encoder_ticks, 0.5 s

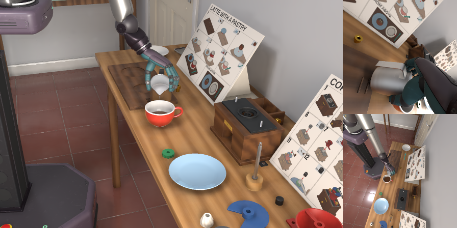R joints 17 57 0 108 12 -25 -30, 539 -160 872, -2 -26 -96, 100 -9 0, 64, tips 15 8 125, 21 88 125, 4 86 125, -13 82 122, -28 82 109. Torso joints 807. Base. Camera 463 -1392 1488, 8 86 -50, 100 -8 3
2238,2693,2050,3280,2184,1765,1711,64,15,8,125,21,88,125,4,86,125,-13,82,122,-28,82,109,807,0,0,2048

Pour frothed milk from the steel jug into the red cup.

2325,2696,2113,3275,2096,1778,1735,49,16,48,116,20,63,123,5,74,123,-12,77,121,-28,82,109,807,0,0,2048
